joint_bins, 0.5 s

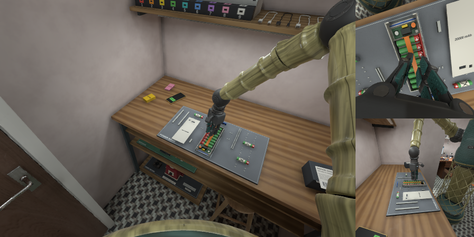R joints 119 23 19 98 -47 -35 -81, 755 -246 90, -3 6 -100, 92 38 -1, 19. Torso joints 794. Base. Camera 133 -6 797, 72 -5 -69, -7 -100 0

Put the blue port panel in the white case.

118 119 114 86 164 120 192 41 128 128 128 128
